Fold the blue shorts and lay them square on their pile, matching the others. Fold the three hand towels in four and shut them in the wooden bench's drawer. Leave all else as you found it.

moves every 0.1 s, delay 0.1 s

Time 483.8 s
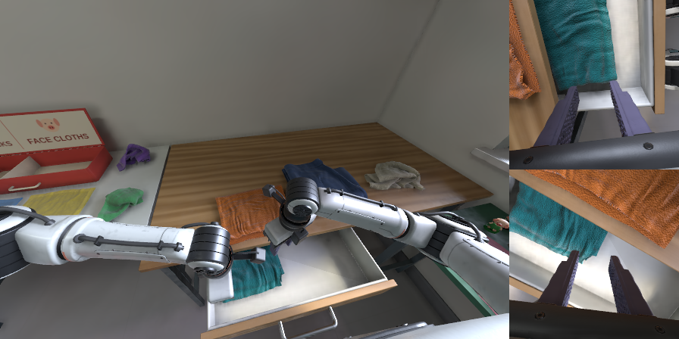C542 R522630308495600507580499559044e597578289 L482635287498599513520513403046e409557276 E488542

R500489521506482497500 L498496501499500500500
R500491521506482497500 L498496501
R500492521505482497500 L498496502500500501503
R499494521504482497500 L499496502
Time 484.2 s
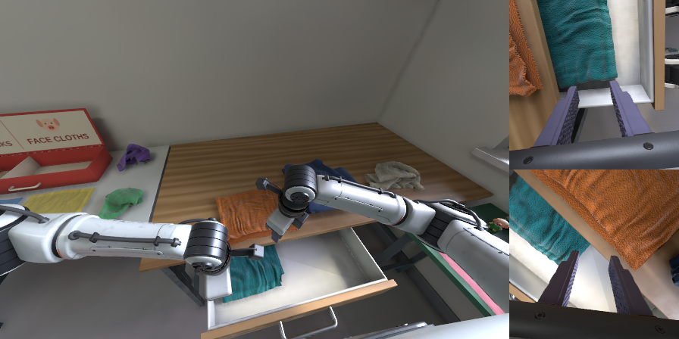C542 R523625317497599515561490579044e597573292 L481634288498599512521512403046e408555276 E488542

R497495520504482497500 L500496503500500500500
R496496520504482497500 L499496505
R495496521503482497500 L499496507499500500500
R494497521503482496500e494489509 L500496508
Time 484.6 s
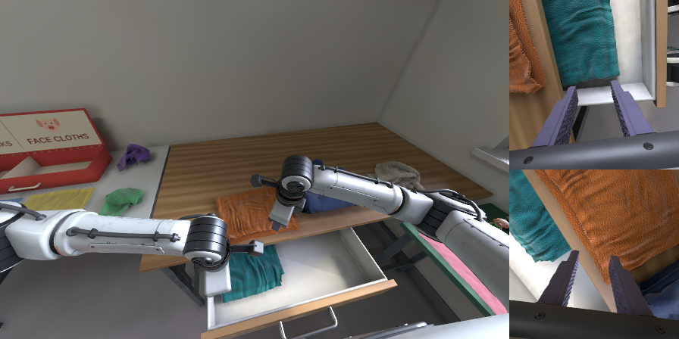C542 R521623326497598519537483592044e595570296 L481632289497599512520512403049e408554276 E488542

R493498521503481496500 L500496509
R493498521503481497500 L500497509
R492499520503482497500 L501497510500500499500
R492499519503482497500 L501497511499500499500
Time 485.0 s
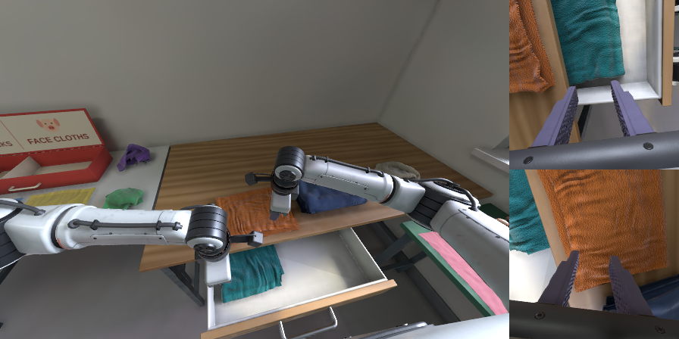C542 R518623336496597522508478597044e592566299 L481631293497599511520511403049e409553276 E488542

R492499519503482496500 L501498511
R492499519503482496500 L502499511
R492500518503481496500 L502499511e505495504
R492500517503481496500 L504499511
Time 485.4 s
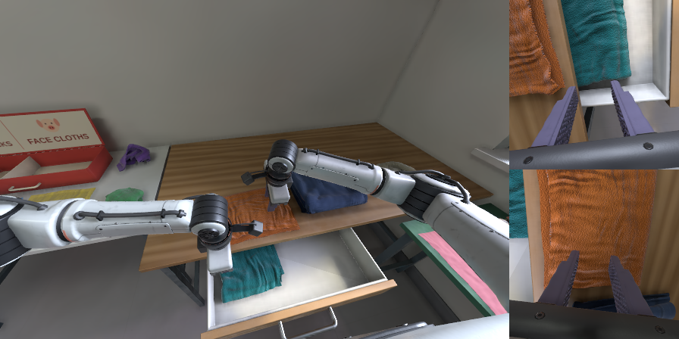C542 R515622344496597525480475595044e588564302 L481630298498599510520510403049e410552277 E488542

R492501517503482496500 L506500511
R491502517503482495500 L508500512
R490503517502482495500 L510500512500500500503
R491503517502482495500 L511500512
